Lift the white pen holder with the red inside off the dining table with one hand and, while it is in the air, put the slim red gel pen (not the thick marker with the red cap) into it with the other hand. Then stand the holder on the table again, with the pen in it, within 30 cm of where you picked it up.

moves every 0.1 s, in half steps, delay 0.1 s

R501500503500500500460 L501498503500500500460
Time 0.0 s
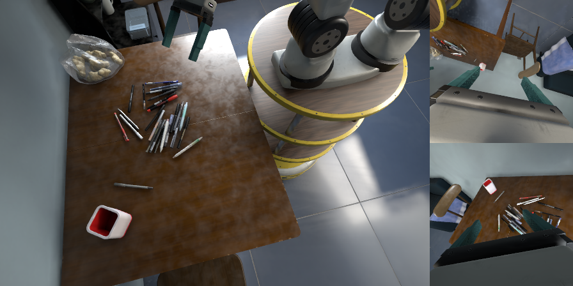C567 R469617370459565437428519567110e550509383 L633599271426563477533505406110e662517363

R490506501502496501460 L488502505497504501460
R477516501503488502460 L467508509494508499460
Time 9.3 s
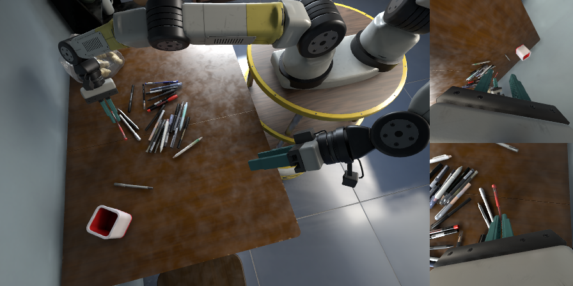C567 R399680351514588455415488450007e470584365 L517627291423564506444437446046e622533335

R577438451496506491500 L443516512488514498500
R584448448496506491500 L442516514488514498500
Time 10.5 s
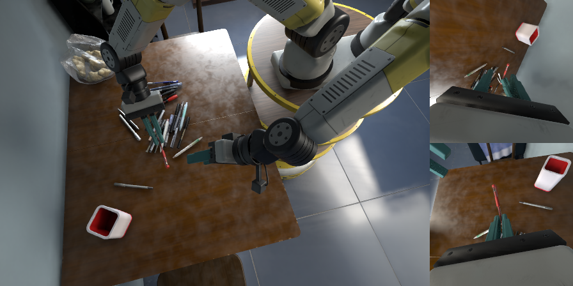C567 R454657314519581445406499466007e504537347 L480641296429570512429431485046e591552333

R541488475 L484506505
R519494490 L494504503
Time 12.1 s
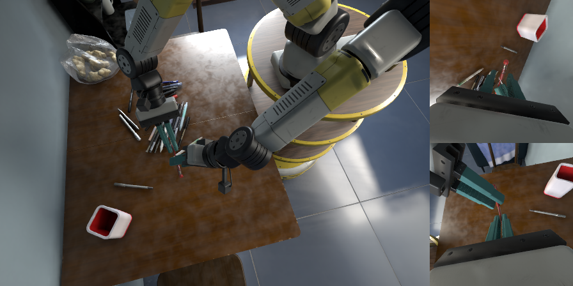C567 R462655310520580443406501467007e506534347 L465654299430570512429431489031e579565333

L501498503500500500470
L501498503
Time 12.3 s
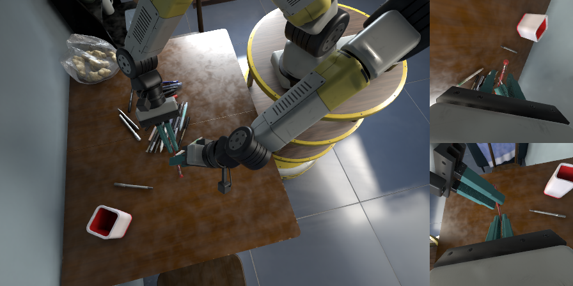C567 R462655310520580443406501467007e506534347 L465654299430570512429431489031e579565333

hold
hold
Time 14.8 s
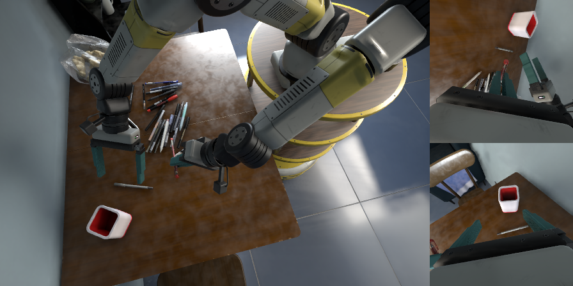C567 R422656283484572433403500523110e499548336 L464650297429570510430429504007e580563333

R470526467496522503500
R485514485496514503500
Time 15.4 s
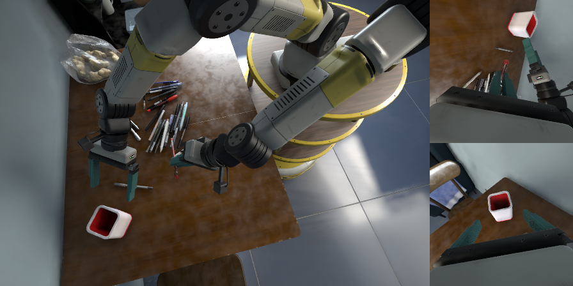C567 R418659278476570433406500534110e498551334 L464650297429570510430429504007e580563333

R491528475
R486546460
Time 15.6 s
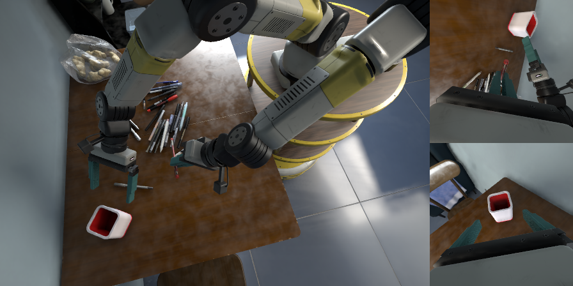C567 R417663275476570433406500534110e497554332 L464650297429570510430429504007e580563333

R480556450500500500500
R481560444
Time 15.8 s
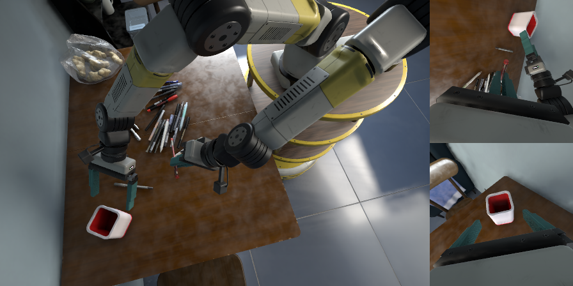C567 R414669270476571433406500534110e494561329 L464650297429570510430429504007e580563333

R482558446
R484550455
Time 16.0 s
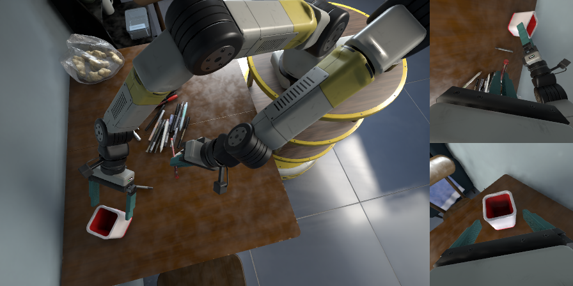C567 R412676263477571433406500533110e492569326 L464650297429570510430429504007e580563333

R486538463
R492526473
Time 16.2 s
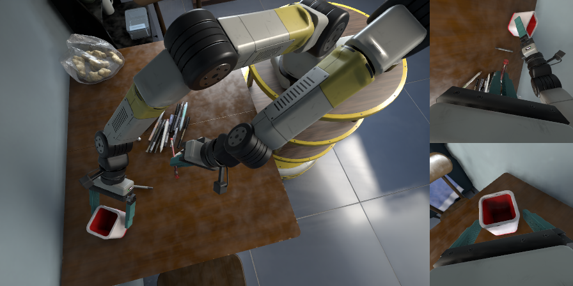C567 R410681259476571433406500534110e491575324 L464650297429570510430429504007e580563333

R495516484
R498508492
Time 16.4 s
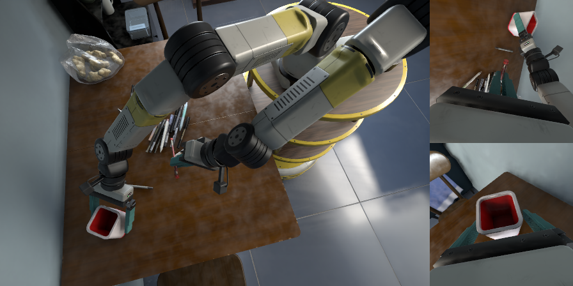C567 R410683256476571433406500534110e490578323 L464650297429570510430429504007e580563333

R500500500
hold
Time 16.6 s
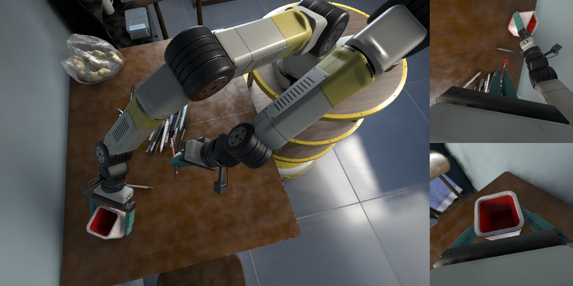C567 R410684256476571433406500534110e490578323 L464650297429570510430429504007e580563333

R501496503500500500460
hold
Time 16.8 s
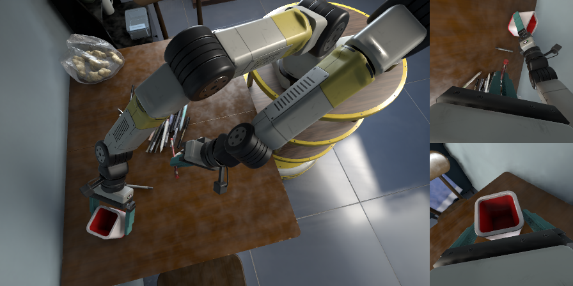C567 R409684256476571433406500534110e490578323 L464650297429570510430429504007e580563333

hold
hold
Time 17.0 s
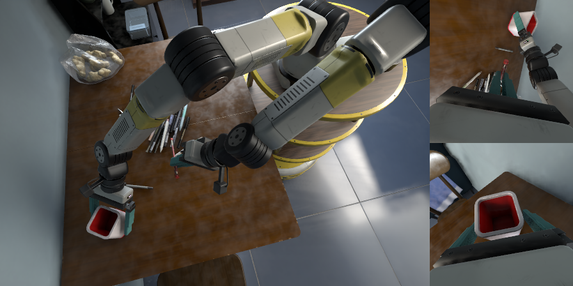C567 R409684256476571433406500534110e490578323 L464650297429570510430429504007e580563333

hold
hold
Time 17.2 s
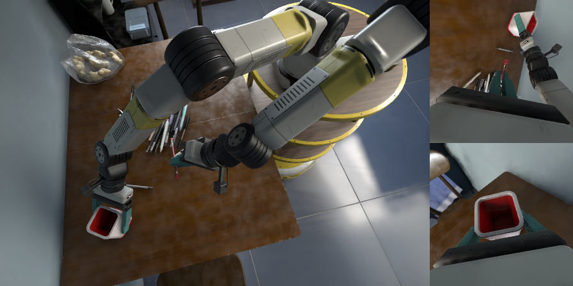C567 R409684256476571433406500534081e490578323 L464650297429570510430429504007e580563333

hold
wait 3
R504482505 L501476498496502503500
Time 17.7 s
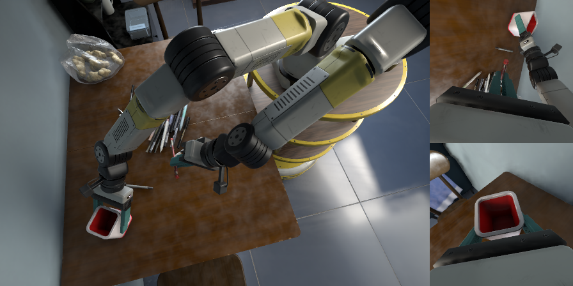C567 R409684256476571433406500534080e490578323 L464650297429570510430429504007e580563333

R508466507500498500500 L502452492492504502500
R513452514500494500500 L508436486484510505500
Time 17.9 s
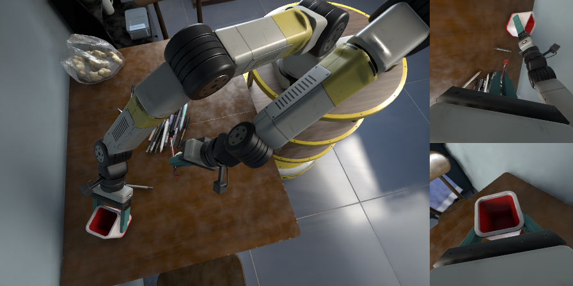C567 R410680257477571433406500533080e491575323 L464645296429570509431428507007e581561334

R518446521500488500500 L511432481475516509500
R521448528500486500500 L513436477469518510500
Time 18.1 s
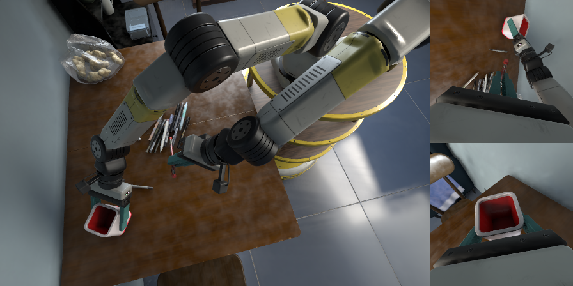C567 R412675259479571432404500529082e492570325 L465638294427568507434427518007e584557334

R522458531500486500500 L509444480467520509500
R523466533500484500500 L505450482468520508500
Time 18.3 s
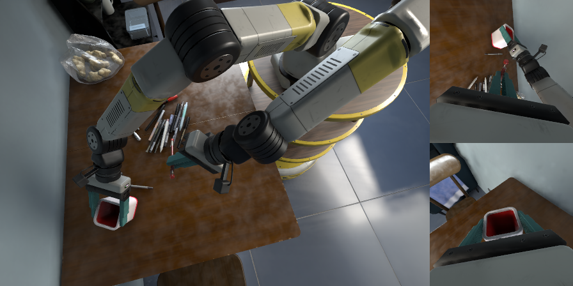C567 R414670262483571431403500524082e492566327 L466632291425566504438428532007e587555333

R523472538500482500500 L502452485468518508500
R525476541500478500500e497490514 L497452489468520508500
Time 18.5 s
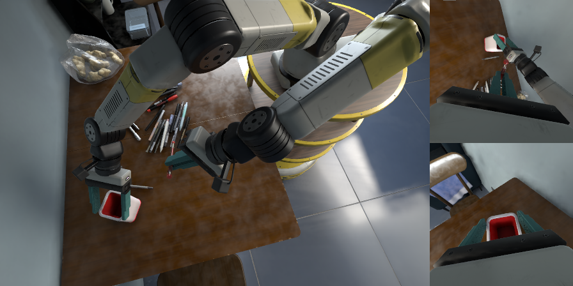C567 R416667266487571430402499518082e492563329 L466627289424565501443431545007e589553333

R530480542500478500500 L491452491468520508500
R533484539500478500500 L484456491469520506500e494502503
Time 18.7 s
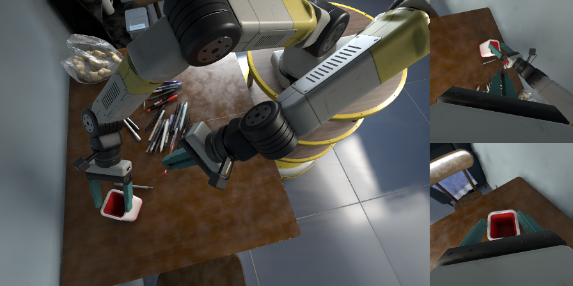C567 R419665270493571430400499509082e492562331 L465622288422563500448436557007e590552333

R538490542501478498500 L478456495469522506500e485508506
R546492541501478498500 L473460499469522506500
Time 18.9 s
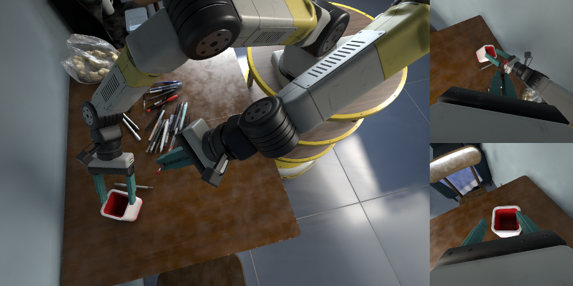C567 R423664274499571430400500501070e492560333 L463617287421561499455443568007e589552334

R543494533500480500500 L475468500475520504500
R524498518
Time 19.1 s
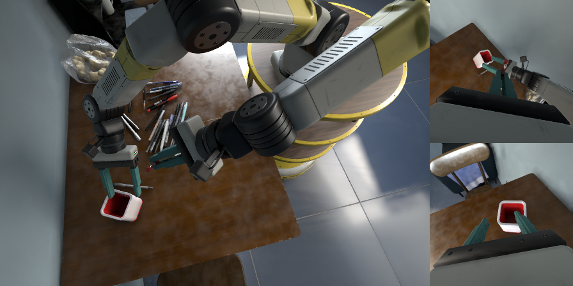C567 R428664278504571430400499493070e492558334 L460614287420560499461450577007e587554334

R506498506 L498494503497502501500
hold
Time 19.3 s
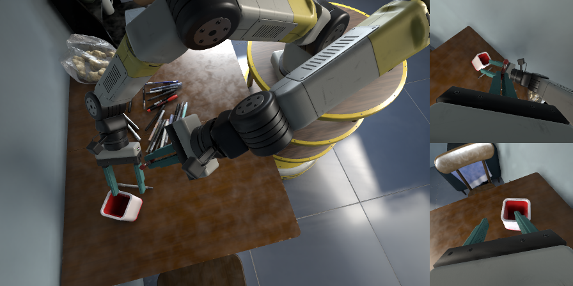C567 R429664279505571430400500492070e492558335 L459613287420560499462450578007e587554334

R501498503500500500540
hold
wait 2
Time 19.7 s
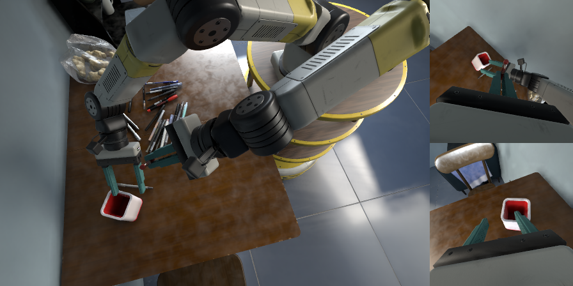C567 R429664279505571430400500492070e492558335 L459613287420560499462450578007e587554334

hold
hold
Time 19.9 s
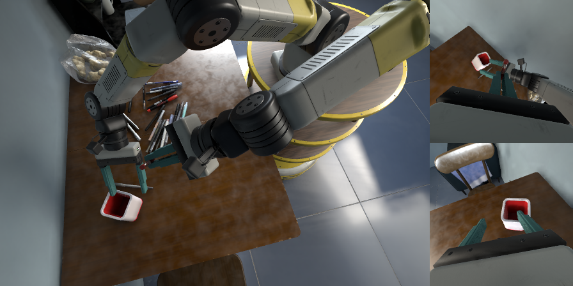C567 R429664279505571430400500492104e492558335 L459613287420560499462450578007e587554334

hold
hold
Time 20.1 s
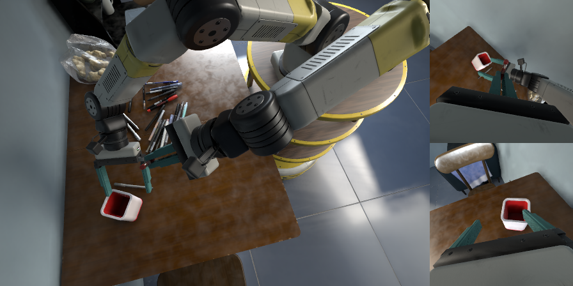C567 R429664279505571430400500492110e492558335 L459613287420560499462450578007e587554334

hold
R494494494500504500500
R482492483500512500500
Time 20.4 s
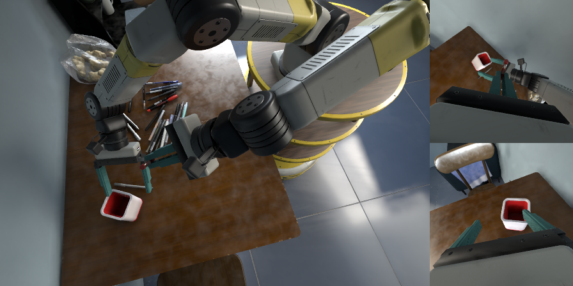C567 R428663278504571430400500494110e492558334 L459613287420560499462450578007e587554334

R467492468500522500500
R452492455498532499500
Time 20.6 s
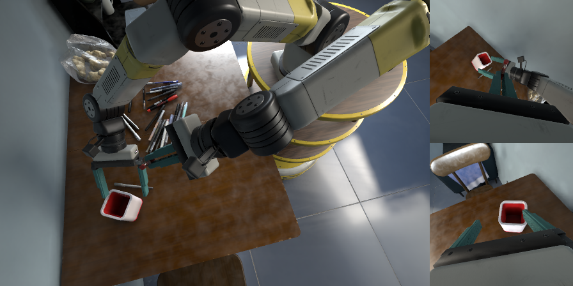C567 R424663275499571430400500501110e493558333 L459613287420560499462450578007e587554334

R456516460498534499500
R473554478499532502500
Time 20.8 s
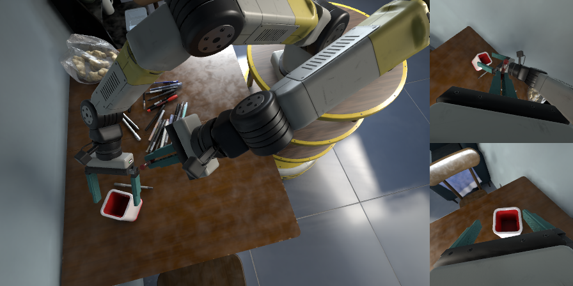C567 R419664269490571430401501514110e493560331 L459613287420560499462450578007e587554334

R490576494499522502500
R499578502500510500500
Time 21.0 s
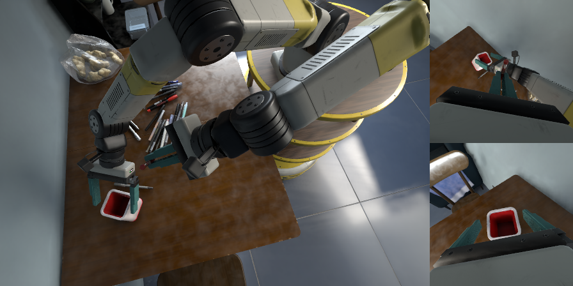C567 R418673268484571431403500523110e492564329 L459613287420560499462450578007e587554334

R500562504
R501542503
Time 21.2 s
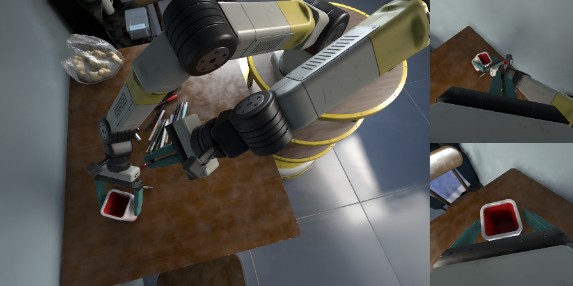C567 R417680268483571432403500524110e490569328 L459613287420560499462450578007e587554334

R503522504
hold
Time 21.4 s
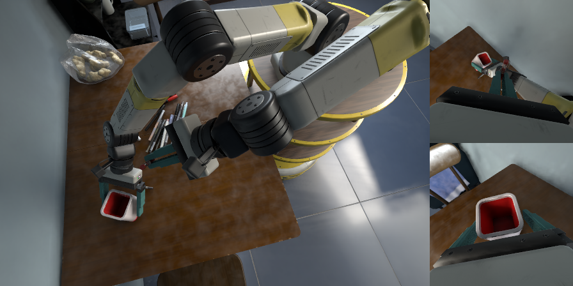C567 R417683268483571431403500524110e489571328 L459613287420560499462450578007e587554334

R502498501
R502498501500500500460
hold
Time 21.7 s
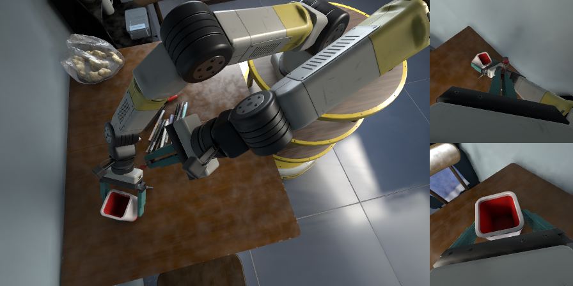C567 R417684268483571431403500524110e489571328 L459613287420560499462450578007e587554334

hold
R501496503
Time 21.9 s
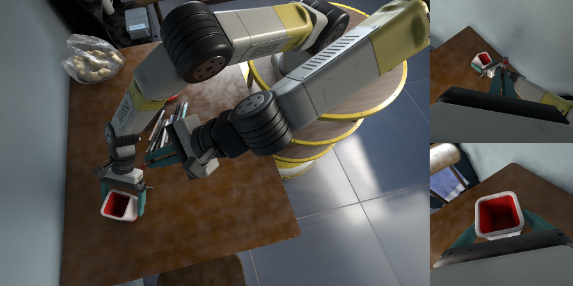C567 R418684268483571432403500524106e489571328 L459613287420560499462450578007e587554334

hold
hold
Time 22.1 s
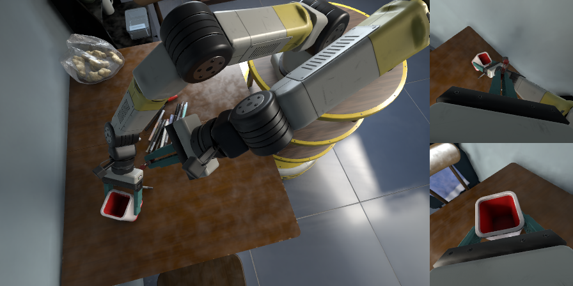C567 R417684268483571432403500524081e489571328 L459613287420560499462450578007e587554334

hold
hold
R505476503 L495500502496504500500
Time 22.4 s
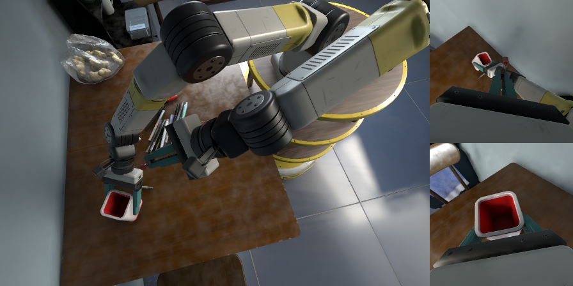C567 R417684268483571432403500524080e489571328 L459613287420560499462450578007e587554334

R514454508499496502500 L488500500490510501500
R535438519500486500500 L485502503485516503500
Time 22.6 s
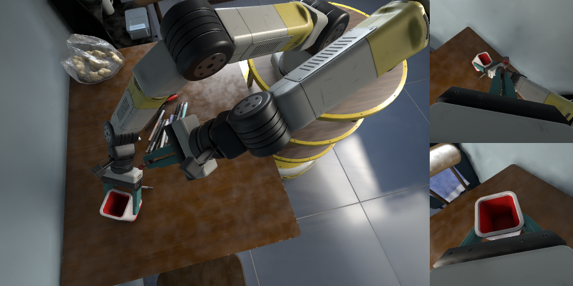C567 R419679269483571431403500523080e490567329 L458614287420560500465453581007e586556333

R557432529500478500500e523446513 L484500500479520504500
R572438535500470500500 L482502499479520504500
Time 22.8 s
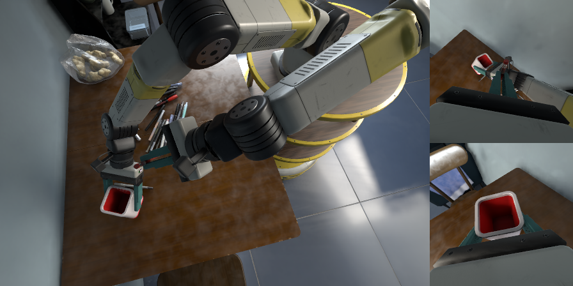C567 R424672272489571430401499516080e493560331 L456614286419559502472459587007e584559332

R583452539501464498500 L482502499479520504500
R588464544501464498500 L481502501479522504500
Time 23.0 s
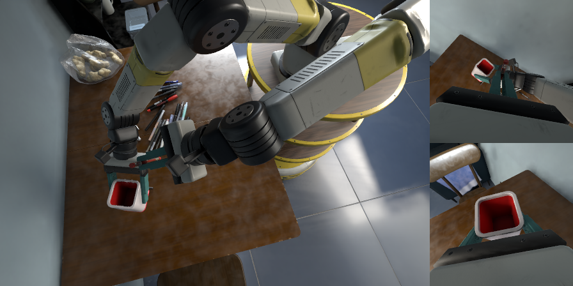C567 R433666276498571430400499503080e496554333 L453614286419558504480466592007e582563331

R589470545501464498500 L481500501479522504500
R586474543499464497500 L483500502478522502500
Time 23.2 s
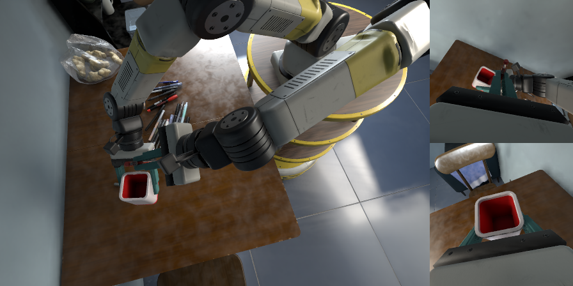C567 R442663281507571430401500490080e498550336 L451615285419558506488473596007e580567330

R578478541499464497500 L485498503480520503500
R558484532500472500500 L489498503485514503500
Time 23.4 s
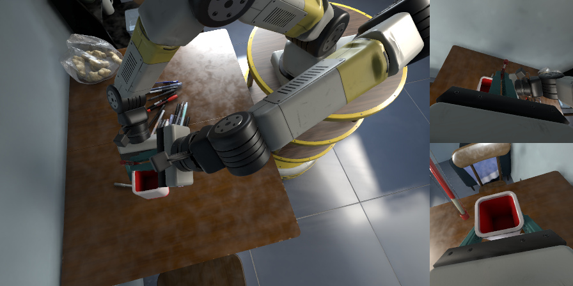C567 R451661285517571431403500477080e499547338 L449615285419558508496480598007e577572331

R535488519500482500500 L495500502489508503500
R517494510 L499498502495504502500
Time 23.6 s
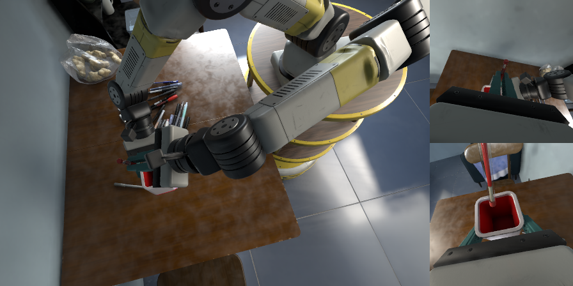C567 R455660287521571433405500470080e499546338 L448615285419557509500485599007e576574331

R506498506
hold
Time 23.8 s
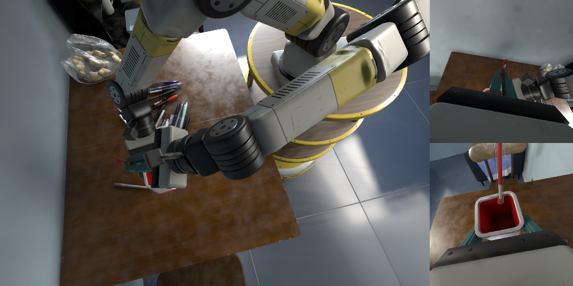C567 R455660288522571433405500469080e499546339 L448615285419557509500485599007e575575331

R501498503
hold
hold
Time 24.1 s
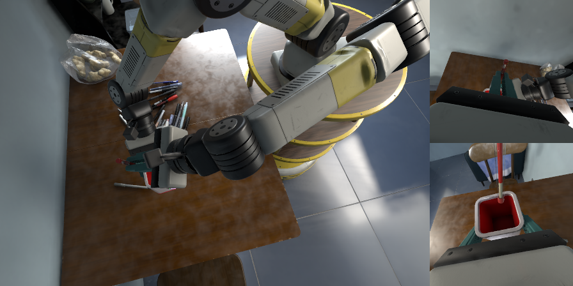C567 R455660288522571433405500469080e499546339 L448615285419557509500485599007e575575331

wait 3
L507516508
L509540512
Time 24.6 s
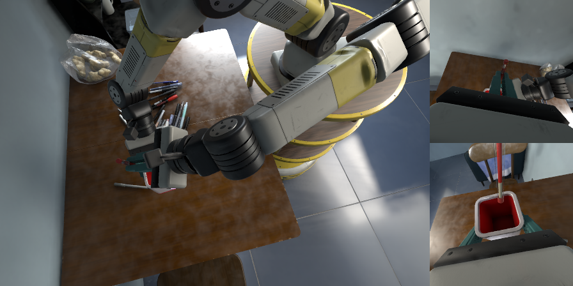C567 R455660288522571433405500469080e499546339 L448615285419557509500485599007e576574330

L512564516
L515582518
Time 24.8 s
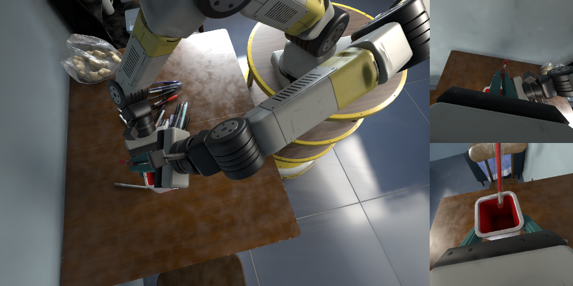C567 R455660288522571433405500469080e499546339 L449621286418557509500485599007e578573329

L516582516
L513572514
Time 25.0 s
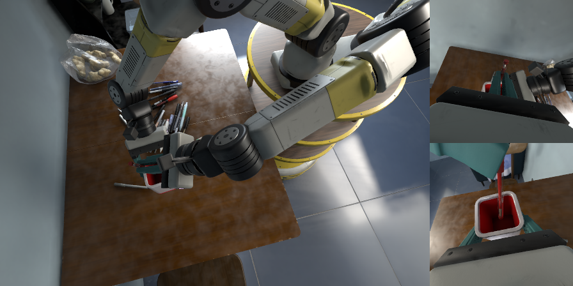C567 R455660288522571433405500469080e499546339 L450631288418557509500485599007e581574326

L509556512
L509540509
